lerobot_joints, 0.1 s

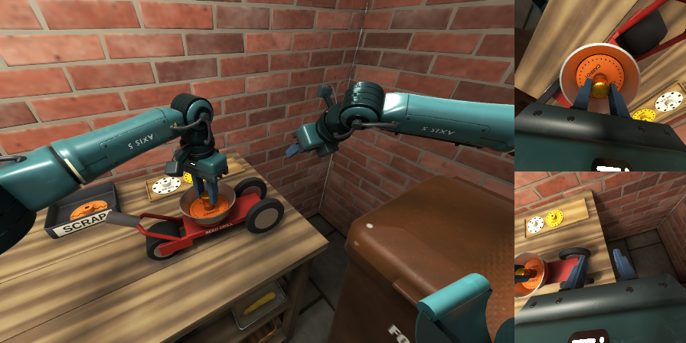R joints 119 72 -110 119 -109 60 48, 516 -298 221, 68 7 -73, 11 -99 0, 48. L joints 91 -1 -83 62 -93 97 -168, 516 -50 143, 0 0 -100, 77 63 0, 30. Torso joints 334. Base. Camera 112 -31 480, 77 -29 -57, -35 -94 0
{"right_j1.pos": 118.5, "right_j2.pos": 71.6, "right_j3.pos": -109.9, "right_j4.pos": 119.4, "right_j5.pos": -109.2, "right_j6.pos": 60.5, "right_j7.pos": 48.0, "right_grip.pos": 43, "left_j1.pos": 91.1, "left_j2.pos": -0.7, "left_j3.pos": -83.0, "left_j4.pos": 61.9, "left_j5.pos": -92.6, "left_j6.pos": 96.6, "left_j7.pos": -168.2, "left_grip.pos": 28, "t1.pos": 333.9, "forward.pos": 0.0, "left.pos": 0.0, "turn_left.pos": 0.0}

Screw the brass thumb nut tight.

{"right_j1.pos": 118.5, "right_j2.pos": 71.6, "right_j3.pos": -109.9, "right_j4.pos": 119.4, "right_j5.pos": -109.2, "right_j6.pos": 60.5, "right_j7.pos": 48.1, "right_grip.pos": 43, "left_j1.pos": 91.2, "left_j2.pos": -0.8, "left_j3.pos": -83.3, "left_j4.pos": 62.2, "left_j5.pos": -93.1, "left_j6.pos": 96.6, "left_j7.pos": -165.5, "left_grip.pos": 0, "t1.pos": 333.8, "forward.pos": -0.1, "left.pos": 0.1, "turn_left.pos": 0.0}
